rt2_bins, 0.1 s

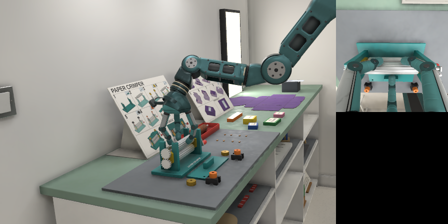R 596 -56 958, 0 0 -100, -83 -56 0, 49, tips 0 -32 153, 28 16 153, -29 17 152. Base. Camera 560 1089 1277, 6 -98 -19, -100 -4 -7

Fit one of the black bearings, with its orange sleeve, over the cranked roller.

0 125 128 136 128 128 128 180 128 127 127 128 128 127 128 128 128 128 128 128
